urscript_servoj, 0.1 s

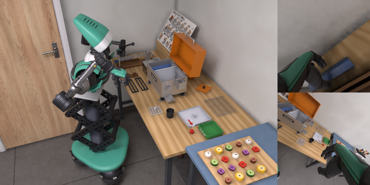R joints 99 106 -38 122 118 -95 7, 309 -366 399, 0 0 -100, 94 33 0, 34, tips 15 22 125, 24 71 125, 7 71 125, -10 40 66, -21 39 59. L joints 103 138 -112 120 41 -83 106, 121 653 28, -1 -1 -100, 42 -91 0, 47, tips 13 -2 124, 21 -64 126, 4 -65 125, -10 -40 66, -22 -39 60. Torso joints 205. Base. Camera 596 -1640 1265, -12 81 -58, 99 12 -4
servoj([1.7239, 1.8468, -0.6567, 2.1213, 2.0557, -1.6544, 0.1239]) # right
rq_move(165) # right
set_thumb([0.015, 0.022, 0.125]) # right
set_index([0.024, 0.071, 0.125]) # right
set_middle([0.007, 0.071, 0.125]) # right
set_ring([-0.010, 0.040, 0.066]) # right
set_little([-0.021, 0.039, 0.059]) # right
servoj([1.8047, 2.4169, -1.9509, 2.0899, 0.7166, -1.4489, 1.8443]) # left
rq_move(129) # left
set_thumb([0.013, -0.002, 0.124]) # left
set_index([0.021, -0.064, 0.126]) # left
set_middle([0.004, -0.065, 0.125]) # left
set_ring([-0.010, -0.040, 0.066]) # left
set_little([-0.022, -0.039, 0.060]) # left
set_torso([0.205])
set_base([0.000, 0.000, 0.0000])

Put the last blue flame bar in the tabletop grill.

servoj([1.7232, 1.8498, -0.6608, 2.1235, 2.0557, -1.6506, 0.1222]) # right
servoj([1.7622, 2.3901, -1.9732, 2.0746, 0.7192, -1.4053, 1.8905]) # left
rq_move(128) # left
set_index([0.021, -0.065, 0.125]) # left
set_ring([-0.009, -0.040, 0.066]) # left
set_torso([0.206])
set_base([0.000, 0.000, 0.0002])
